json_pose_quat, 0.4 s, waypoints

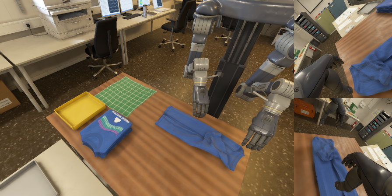R 388 -11 944, 0 0 -100, 77 64 0, 60, tips 15 10 124, 21 85 126, 4 84 125, -12 85 122, -27 86 109. L 423 225 963, 0 -1 -100, -100 0 0, 79, tips 15 0 125, 21 -94 126, 4 -94 126, -12 -95 122, -28 -95 107. Base. Camera 977 95 1514, -58 -46 -68, -63 78 1
{"right": {"position": [0.388, -0.011, 0.944], "rotation": [0.000, 0.425, 0.905, 0.001], "gripper": 0.060, "thumb": [0.015, 0.010, 0.124], "index": [0.021, 0.085, 0.126], "middle": [0.004, 0.084, 0.125], "ring": [-0.012, 0.085, 0.122], "little": [-0.027, 0.086, 0.109]}, "left": {"position": [0.423, 0.225, 0.963], "rotation": [0.002, 0.708, -0.706, 0.003], "gripper": 0.079, "thumb": [0.015, 0.000, 0.125], "index": [0.021, -0.094, 0.126], "middle": [0.004, -0.094, 0.126], "ring": [-0.012, -0.095, 0.122], "little": [-0.028, -0.095, 0.107]}, "base": [0.000, 0.000, 0.000]}

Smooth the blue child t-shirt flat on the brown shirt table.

{"right": {"position": [0.407, -0.036, 0.937], "rotation": [-0.002, 0.469, 0.883, -0.004], "gripper": 0.051, "thumb": [0.015, 0.016, 0.124], "index": [0.021, 0.080, 0.126], "middle": [0.004, 0.081, 0.125], "ring": [-0.012, 0.080, 0.122], "little": [-0.027, 0.084, 0.109]}, "left": {"position": [0.435, 0.224, 0.953], "rotation": [0.004, 0.699, -0.715, -0.002], "gripper": 0.065, "thumb": [0.015, -0.005, 0.125], "index": [0.021, -0.088, 0.126], "middle": [0.004, -0.087, 0.126], "ring": [-0.012, -0.088, 0.122], "little": [-0.028, -0.090, 0.109]}}
